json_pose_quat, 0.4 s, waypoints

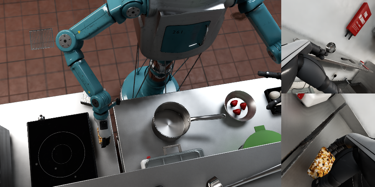R 428 -421 59, 0 -13 -99, 100 0 0, 77, tips 15 2 125, 21 93 125, 4 94 125. L 507 102 617, -12 -98 -16, -98 14 -14, 96, tips 15 12 123, 21 -106 124, 4 -106 125. Camera 761 -445 1461, -34 16 -93, 20 98 9
{"right": {"position": [0.428, -0.421, 0.059], "rotation": [0.045, 0.707, 0.705, -0.044], "gripper": 0.077, "thumb": [0.015, 0.002, 0.125], "index": [0.021, 0.093, 0.125], "middle": [0.004, 0.094, 0.125]}, "left": {"position": [0.507, 0.102, 0.617], "rotation": [0.452, 0.463, -0.605, 0.464], "gripper": 0.096, "thumb": [0.015, 0.012, 0.123], "index": [0.021, -0.106, 0.124], "middle": [0.004, -0.106, 0.125]}}

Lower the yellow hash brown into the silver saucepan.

{"right": {"position": [0.428, -0.387, 0.143], "rotation": [0.045, 0.679, 0.732, -0.043], "gripper": 0.062, "thumb": [0.016, 0.014, 0.125], "index": [0.021, 0.083, 0.126], "middle": [0.004, 0.090, 0.125]}, "left": {"position": [0.507, 0.103, 0.617]}}
